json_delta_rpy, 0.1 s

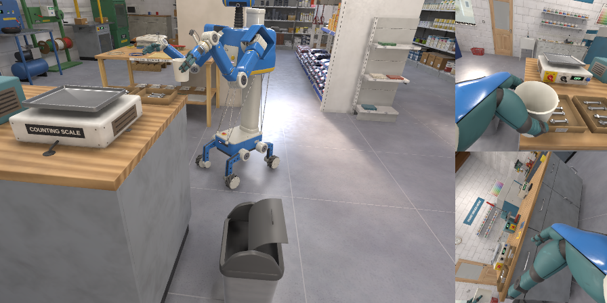R 560 -335 1017, 32 94 12, 89 -26 -36, 96, tips 15 -12 123, 21 106 124, 4 106 125. L 731 328 1026, 65 -37 -67, -50 -87 0, 70, tips 15 -7 125, 21 -92 125, 4 -92 125. Base. Camera 1465 1531 1314, -58 -66 -48, -76 65 2

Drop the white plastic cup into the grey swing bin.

{"right": {"position": {"x": -0.2, "y": 0.9, "z": 0.4}}, "left": {"position": {"x": -0.2, "y": 1.0, "z": -0.2}, "grip": 0.58}, "base": {"forward": 5.6, "left": 13.9, "turn_left": -0.1}}
